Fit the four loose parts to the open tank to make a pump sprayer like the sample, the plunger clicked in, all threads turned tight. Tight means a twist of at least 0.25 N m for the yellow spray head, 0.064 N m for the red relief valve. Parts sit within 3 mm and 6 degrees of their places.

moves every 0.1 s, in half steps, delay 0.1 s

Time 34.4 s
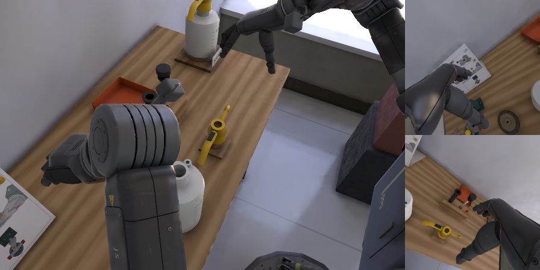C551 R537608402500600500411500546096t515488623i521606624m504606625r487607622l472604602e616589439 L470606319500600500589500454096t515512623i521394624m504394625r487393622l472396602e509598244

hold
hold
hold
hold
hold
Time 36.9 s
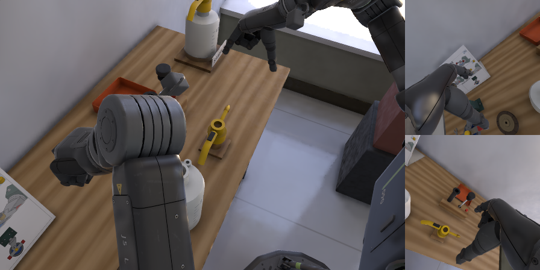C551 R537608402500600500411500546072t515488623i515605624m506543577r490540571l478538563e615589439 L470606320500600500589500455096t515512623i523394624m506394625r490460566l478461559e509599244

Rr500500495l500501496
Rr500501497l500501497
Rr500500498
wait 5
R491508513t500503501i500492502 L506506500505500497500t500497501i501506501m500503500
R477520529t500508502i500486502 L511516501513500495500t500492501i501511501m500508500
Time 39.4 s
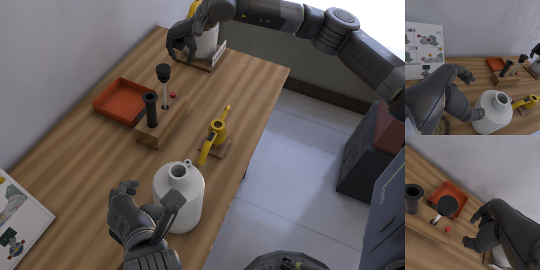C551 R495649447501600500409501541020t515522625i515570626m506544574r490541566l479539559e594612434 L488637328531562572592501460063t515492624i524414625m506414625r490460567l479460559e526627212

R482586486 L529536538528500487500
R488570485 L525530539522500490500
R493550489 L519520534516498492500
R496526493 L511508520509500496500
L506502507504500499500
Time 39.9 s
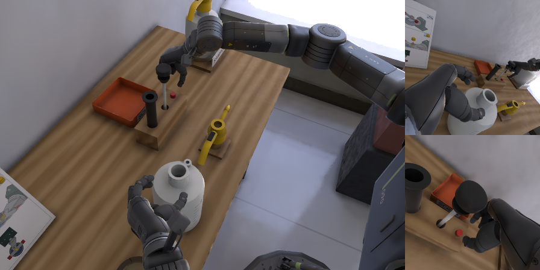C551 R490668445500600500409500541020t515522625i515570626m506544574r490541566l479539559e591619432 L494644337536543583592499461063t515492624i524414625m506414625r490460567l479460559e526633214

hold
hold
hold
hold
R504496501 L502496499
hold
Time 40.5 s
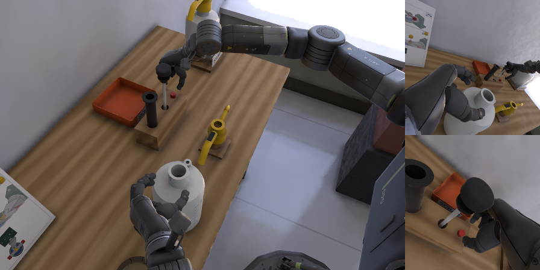C551 R490668444500600500409500541020t515522625i515570626m506544574r490541566l479539559e591619432 L494645337536542583592500460063t515492624i524414625m506414625r490460567l479460559e526633214

hold
hold
R502516499
R502534499
R504542499 L502498501
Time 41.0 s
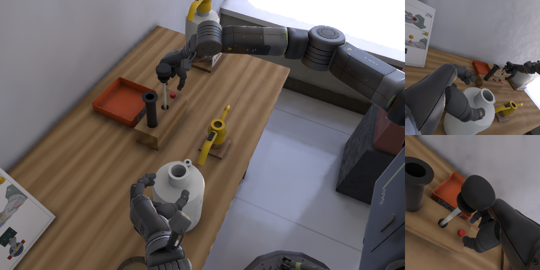C551 R490671444500600500409500541020t515522625i515570626m506544574r490541566l479539559e591621432 L494644337536542583592500460063t515492624i524414625m506414625r490460567l479460559e526633214

R502532499
R504528499
R502522499
R502514501
hold
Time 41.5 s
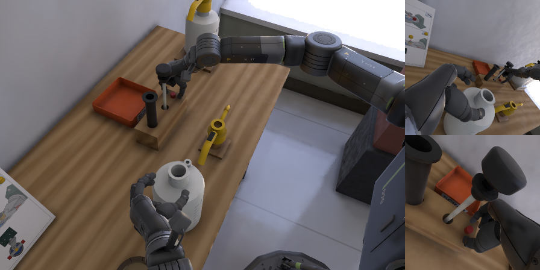C551 R490679444500600500409500541020t515522625i515570626m506544574r490541566l479539559e591624432 L494644337536542583592500460063t515492624i524414625m506414625r490460567l479460559e526633214

hold
Rt500504500i500497500
Rt500510500i500491500
Rt500503499i500497499
Rt500507498i500492498m500500499r500500499l500500499
Rt500511497i501489497m500500497r500500497l500500497
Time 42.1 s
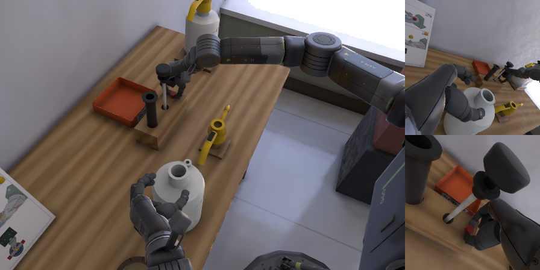C551 R490679444500600500409500541010t515529624i516565625m506544574r490541566l479539559e591624432 L494644337536542583592500460063t515492624i524414625m506414625r490460567l479460559e526633214

Rt501514497i502487497
Rm500500497r500500497l501500497
Rm500500497r500500497l501501498
Rt501510497m500500497l501501498
Rm500500497r500500497l500500498
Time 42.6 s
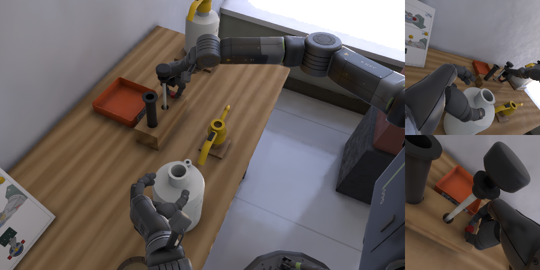C551 R490679444500600500409500541005t515532624i516561625m506544570r490540561l479540555e591624432 L494644337536542583592500460063t515492624i524414625m506414625r490460567l479460559e526633214

Rm500500497l500500498
Rm500500497r500501497l500500498
hold
R502494499m500500497r500501498l500501498 L502498501t500498500i500503500m500503500
R505480497 L508504514t500493500i500504500r500500499
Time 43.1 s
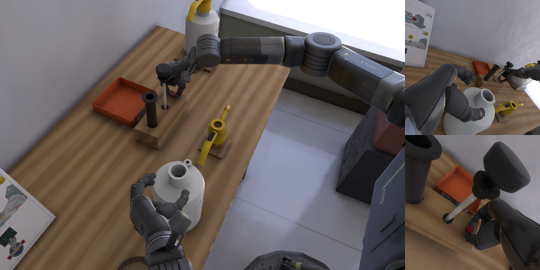C551 R490679445500600500409500541005t515533624i516561625m506544566r490541558l479540552e591624432 L494644337536542583592500460063t515492624i524414625m506414625r490460567l479460559e526633214

R509462496 L515512527t500498500i500502500m500502500
R525450492m500501499r499501499l500501499 L520516536t500492500i500504500m500504500
R541446481 L521518540t500502500i500499500m500501500
R563444473 L518516539i500499500
R576440466500498500500 L517514533t500499500i500503500m500503500
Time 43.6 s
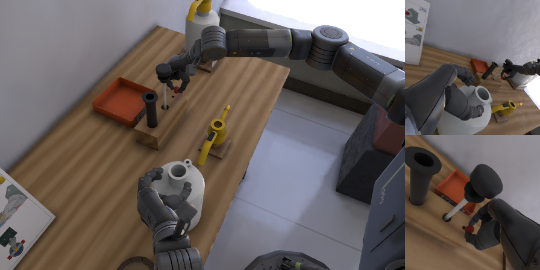C551 R496669442500600500409500542005t515533624i516561625m507545563r490542556l478542551e600619437 L497648345536542583592500460054t515487625i524418625m506418625r490460566l479460559e523640221

R580440457500496500500 L511508520t500491500i500510500m500509500
R573442446500492500500 L506502509t500488500i500512500m500512500
R549452427499480498500 Lt500489500i500512500m500512500
R521462414499468498500 Lt500500499i500500499m500501500
R502474406499464498500e486484495 Lt501486497i499504499m500505498r500500499l500500499
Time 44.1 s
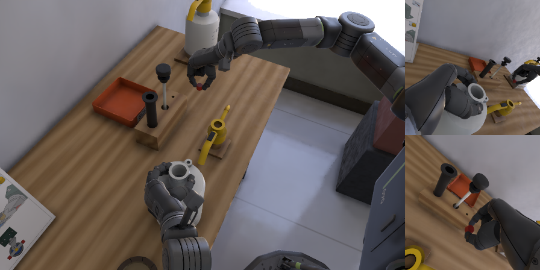C551 R512655428499600501405499532005t515533624i516561625m507545563r490542556l478542551e611614442 L499650349536542583592500460040t515482625i524428626m506427626r490460566l479460559e522642224

R496476406498462499500 Lt502471492i498510497m500511495r500500497l500500497
R495476408498462499500 Lt503463488i498517496m500517493
R497476408500462500500 Lr500500497l501500498
R497476410500462500500 Lt503464488i498519495m499519493r500500497l501500498
R497476410498462501500t502510497r500501500 Ll500500498
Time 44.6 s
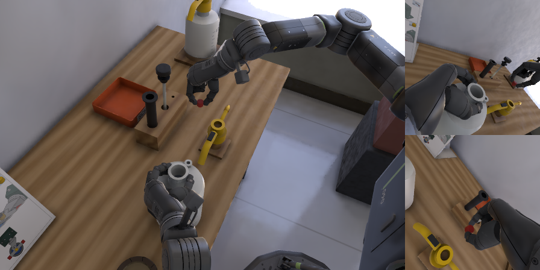C551 R511649404500600501400500499005t515533624i516561625m507545563r490542556l478542551e605611440 L499650349536542583592500460037t515479624i524428625m507426625r490460562l479460556e522642224

R495476410498462501500 Lr500500497l500500498
R495476410500462500500
R495478408500462500500 Lr500499497l500499498
R493482409498466501500
R486492407498474501500
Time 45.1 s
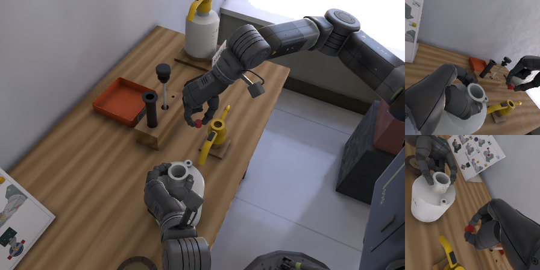C551 R510644380500600500406500465006t516533624i516561625m507545563r490543556l478542551e594609434 L499650349536542583592500460037t515479624i523428625m506426625r490459558l479460553e522642224

R479504410500484500500 Lr499499498l500499498
R477512429500492500500
R481510451e466496472
R492506475 Lr500498499
hold
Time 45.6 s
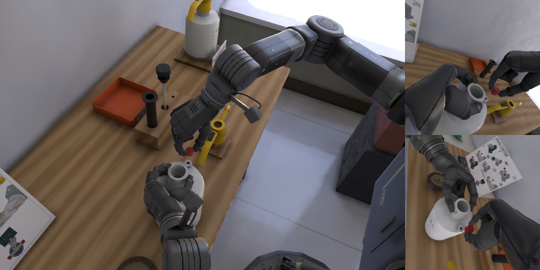C551 R504646362500600500410500456006t516533624i516561625m507545563r490543556l478542551e583609426 L499650349536542583592500460037t515479624i523428625m506426625r490458556l478458551e522643224

R502498501
hold
hold
R504498499501502502500
R504500501
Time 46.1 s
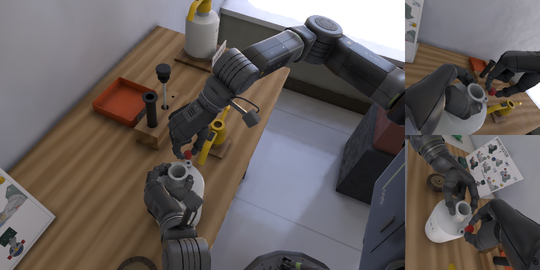C551 R504646361500600500410500456006t516533624i516561625m507545563r490543556l478542551e583609426 L499650349536542583592500460037t515479624i523428625m506426625r490457556l478458551e522642224

R504502501500504500500
R502502501500504500500
R504502499500504500500
R504504499
R504506501500502500500
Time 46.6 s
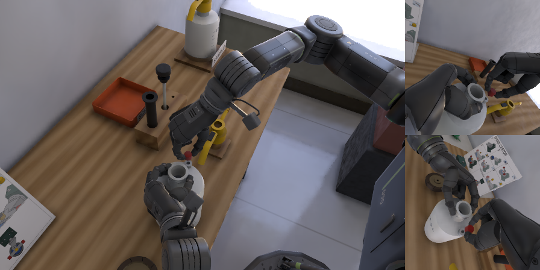C551 R504647361499600500409499459006t516533624i516561625m507545563r490543556l478542551e583609426 L499650349536542583592500460037t515479624i523428625m506426625r490457556l478458551e522642224

R502508501
R502508501
R502510499
R504508499
R504504501
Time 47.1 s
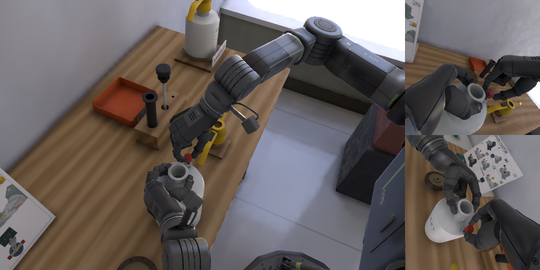C551 R504649361500600500409500459006t516533624i516561625m507545563r490543556l478542551e583610426 L499650349536542583592500460037t515479624i523428625m506426625r490457556l478458551e522643224

R502502501
R502502501
R502504499
R502504501
R502504501
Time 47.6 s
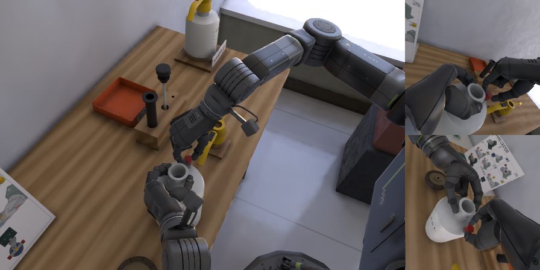C551 R504651361500600500409500459006t516533624i516561625m507545563r490543556l478542551e583611426 L499650349536542583592500460037t515479624i523428625m506426625r490457556l478458551e522642224

R502502501
R502498501
hold
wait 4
R502498499500508500500
R504498499500538500500t502513496i502486495
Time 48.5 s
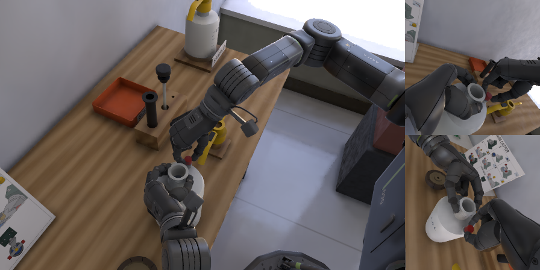C551 R504651361500600500408500461006t516532624i516561625m507545563r490543556l478542551e583611426 L499650349536542583592500461037t515479624i523428625m506426625r490457556l478458551e522643224

R504498499500572500500t502514496
R504498499500592500500t502515495i502485494
R502498499500600500500i502485495
R502500499502602499500
R502498499502602499500
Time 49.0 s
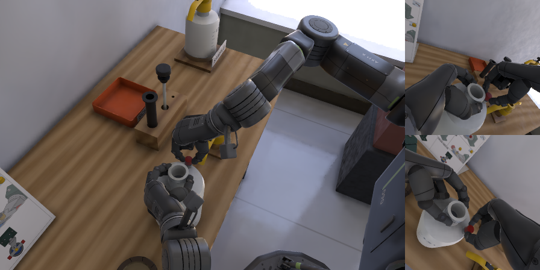C551 R505651361500600500407500536005t516533624i517560625m507545563r490543556l478542551e575605417 L499650349536542583592500460037t515479624i523428625m506426625r490457556l478458551e522642224

R504498499502602499500
R504500499502600499500t502512496i501488496e453456413
R504500499502600499500t501505499i500495499e464426402
R502498499502596499500t500499500i500501500e468450409
R502498499500564500500t500499500
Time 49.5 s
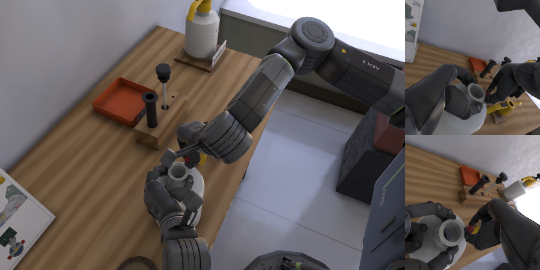C551 R505651361500600501470499595007t516532624i516562625m507545563r490543556l478542551e564594396 L499650349536542583592500460037t515479624i523428625m506426625r490457556l478458551e522643224

R502500501499522498500t500498500i500501500
R503498503500460500500i500501500e516476523
R503498503500408500500
R504496501500380500500e551490592
R504498501500376500500m500500501
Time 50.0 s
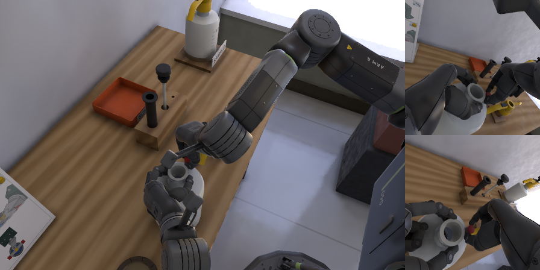C551 R504651361500600501434499575010t516530624i516564625m507545563r490543556l478542551e569591404 L499650349536542583592500460037t515479624i523428625m506426625r490457556l478458551e522643224

R504498501498376501500
R502498499498378501500t500501500i499500500m500498511r500497510l501497508
R502498499499390502500t499504500i499496500l501497509e552522565
R502498501499404502500
R501494502499416502500t500504499i500496499r500500502
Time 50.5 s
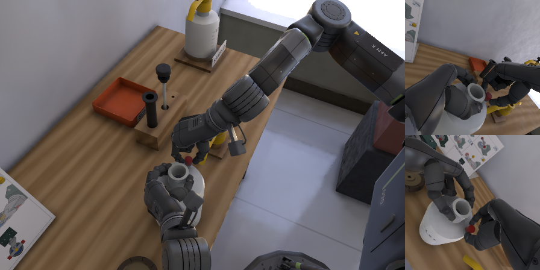C551 R505652361500600501401500485006t515532624i515563626m507543574r490540566l479539559e583596423 L499650349536542583592500460037t515480624i523428625m506426625r490457556l478458551e522642224

R501496502499444502500t501509497i502490496m500500498r500501498l500501498
Rt501515495i503484494m500500497r500500497l501500497
R502498499498526501500m500500497r500500497l501500497e495506497
R502498499498564501500t501516495m500500497r500500497l501500498e483500484
R502496499500584500500m500500497r500500497l500500498
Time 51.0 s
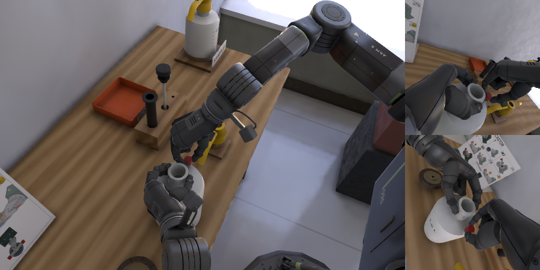C551 R505652361499600500402499481004t515533624i516561625m507543570r490540562l479539556e583600424 L499650349536542583592500461037t515479624i523428625m506426625r490457556l478458551e522643224

R502496499500600500500m500500497r500500497l500500498
R502500499500612500500m500500497r500500497l500500498
R500498500502622499500
R500498500502626499500t502512496i501489496m500500498r500500498l500500498
R502498501502626499500t501505499i500496499m500500501r500501500l501500500e439492394
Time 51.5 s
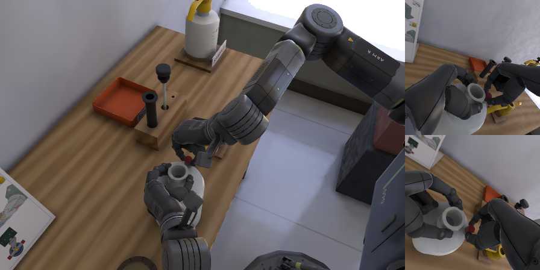C551 R504652361500600500431500572004t514533624i516561625m507543566r490540559l479539553e570595406 L499650349536542583592500460037t515479624i523428625m506426625r490457556l478458551e522642224

R504498501502620499500t500499500i500501500r500500501l500500501
R504496501502582499500t500499500
R504498501502530499500t500499500i500502500
R503498503500460500500t500499500e513478519
R503498503500408500500
